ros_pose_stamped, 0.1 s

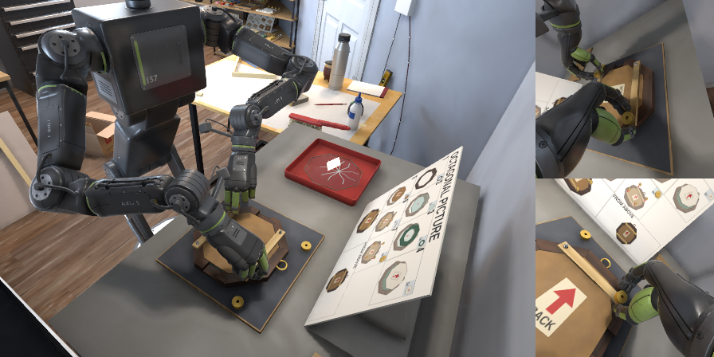R 595 -180 57, 0 0 -100, 93 38 0, 27, tips 15 26 124, 23 68 125, 6 68 125, -10 40 63, -22 40 58. L 433 -59 56, -1 0 -100, -61 79 0, 28, tips 15 -25 125, 24 -68 125, 6 -68 125, -10 -40 63, -22 -40 57. Base. Camera 879 -453 632, -50 59 -64, 74 67 4
right_pose: {position: {x: 0.5947, y: -0.1803, z: 0.0572}, orientation: {x: -0.558, y: -0.830, z: 0.002, w: 0.001}}
right_gripper: {position: 0.0275}
right_thumb: {thumb_x: 0.0148, thumb_y: 0.0257, thumb_z: 0.1242}
right_index: {index_x: 0.0234, index_y: 0.0683, index_z: 0.1253}
right_middle: {middle_x: 0.0065, middle_y: 0.0682, middle_z: 0.1253}
right_ring: {ring_x: -0.0102, ring_y: 0.0403, ring_z: 0.0634}
right_little: {little_x: -0.0220, little_y: 0.0395, little_z: 0.0577}
left_pose: {position: {x: 0.4326, y: -0.0585, z: 0.0564}, orientation: {x: 0.323, y: -0.946, z: -0.001, w: 0.003}}
left_gripper: {position: 0.0279}
left_thumb: {thumb_x: 0.0150, thumb_y: -0.0254, thumb_z: 0.1245}
left_index: {index_x: 0.0236, index_y: -0.0682, index_z: 0.1253}
left_middle: {middle_x: 0.0063, middle_y: -0.0683, middle_z: 0.1253}
left_ring: {ring_x: -0.0100, ring_y: -0.0403, ring_z: 0.0628}
left_little: {little_x: -0.0219, little_y: -0.0399, little_z: 0.0572}
base: {forward: 0.0000, left: 0.0000, turn_left: 0.000}

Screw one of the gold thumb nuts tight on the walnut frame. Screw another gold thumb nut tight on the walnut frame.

right_pose: {position: {x: 0.5947, y: -0.1806, z: 0.0565}, orientation: {x: -0.385, y: -0.923, z: 0.000, w: 0.001}}
right_gripper: {position: 0.0274}
right_thumb: {thumb_x: 0.0149, thumb_y: 0.0255, thumb_z: 0.1242}
right_index: {index_x: 0.0238, index_y: 0.0681, index_z: 0.1252}
right_middle: {middle_x: 0.0064, middle_y: 0.0675, middle_z: 0.1252}
right_ring: {ring_x: -0.0102, ring_y: 0.0403, ring_z: 0.0654}
right_little: {little_x: -0.0216, little_y: 0.0394, little_z: 0.0583}
left_pose: {position: {x: 0.4329, y: -0.0596, z: 0.0565}, orientation: {x: 0.521, y: -0.853, z: -0.002, w: 0.001}}
left_gripper: {position: 0.0275}
left_thumb: {thumb_x: 0.0151, thumb_y: -0.0251, thumb_z: 0.1245}
left_middle: {middle_x: 0.0062, middle_y: -0.0676, middle_z: 0.1252}
left_ring: {ring_x: -0.0100, ring_y: -0.0404, ring_z: 0.0641}
left_little: {little_x: -0.0217, little_y: -0.0399, little_z: 0.0581}
